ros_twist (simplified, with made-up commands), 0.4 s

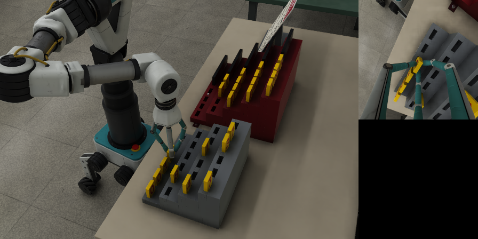R 488 -294 845, 0 0 -100, 99 15 0, 16, tips 0 -11 200, 13 8 199, -13 8 199. Base. Camera 985 -941 1772, -41 59 -70, 85 53 -5

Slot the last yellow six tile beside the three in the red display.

twist: {linear: {x: 0.011, y: 0.141, z: 0.113}, angular: {x: 0.00, y: 0.00, z: 0.00}}
gripper: {position: 0.001}
thumb: {thumb_x: 0.000, thumb_y: 0.000, thumb_z: 0.000}
index: {index_x: 0.000, index_y: 0.000, index_z: 0.000}
middle: {middle_x: 0.000, middle_y: 0.000, middle_z: 0.000}
cmd_vel: {linear: {x: 0.000, y: 0.000}, angular: {z: 0.000}}
